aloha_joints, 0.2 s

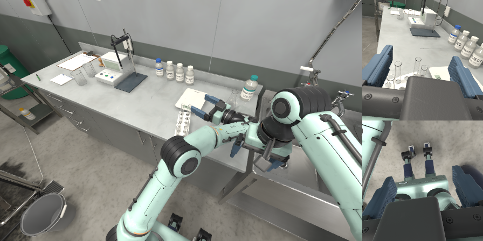R joints -38 6 2 79 -21 100 36, 282 -83 257, 0 0 -100, 0 -100 0, 94. L joints -35 45 -4 68 -100 109 110, 483 148 228, 29 96 -5, 96 -29 0, 94. Torso joints 277. Camera 26 33 655, 58 27 -76, 42 -91 0
[-0.615, 0.790, -0.062, 1.178, -1.746, 1.909, 1.927, 1.00, -0.666, 0.113, 0.031, 1.380, -0.373, 1.746, 0.622, 1.00, 0.277]

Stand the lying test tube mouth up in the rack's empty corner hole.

done
